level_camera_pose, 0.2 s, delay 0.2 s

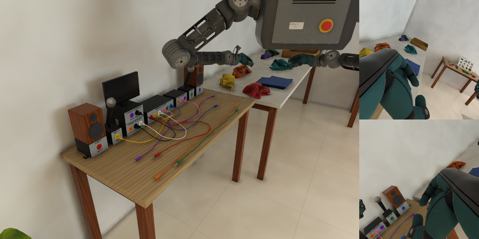R 622 358 1373, -88 44 18, 12 -15 98, 9, tips 18 30 106, 18 64 108, 7 43 75, -10 40 66. L 426 359 1396, 90 44 -1, -9 15 -98, 9, tips 17 -30 107, 18 -64 108, 6 -43 74, -10 -40 66. Base. Camera 726, 0 46 89, 100 1 0
R656589593412544518512485598009t500500500i500500500m500500500r500500500 L607590599590544499491515402009t500500500i500500500m500500500r500500500 B500500500

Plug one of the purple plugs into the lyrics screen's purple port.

Ri499500500 Lt501501501i499500500 B413548413
